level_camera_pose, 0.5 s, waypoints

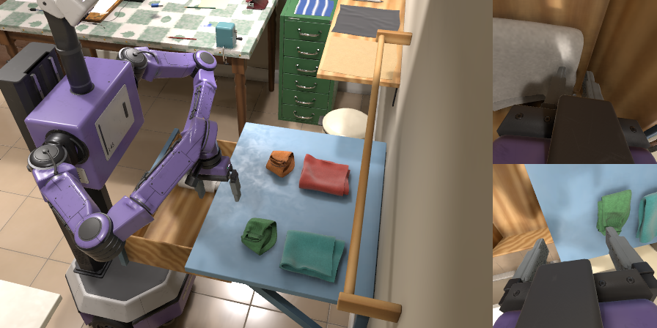R -104 954 871, 14 99 -4, 96 -14 -26, 94. L -263 1205 1229, -29 94 20, -91 -33 24, 30. Base. Camera 1865, -2 70 72, 100 3 0
R474739468514599496596486474094 L434801557471594520409467524030 B500500500

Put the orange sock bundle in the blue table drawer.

L437787556479596518406475525030
